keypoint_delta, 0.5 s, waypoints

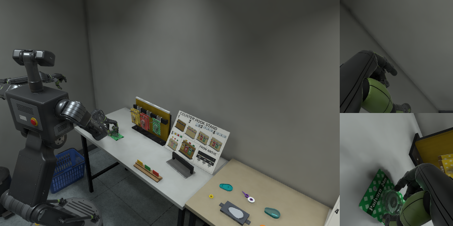R -390 1051 1571, 30 91 -29, 69 0 72, 30, tips 15 15 125, 15 76 126, 6 43 75, -10 40 66, -21 39 60. L -787 706 1694, 14 86 48, -24 50 -83, 38, tips 15 -10 124, 15 -83 126, 6 -44 74, -10 -41 66, -21 -39 59. Base. Camera 1829, 2 47 88, 100 -5 0

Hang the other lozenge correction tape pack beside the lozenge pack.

R500500500512500513488500487t501516497i501486498m500500493r500500493l501501495 L500500500501498504499502496t500500500i500500500m500500500r500500500l501500499 B500500500
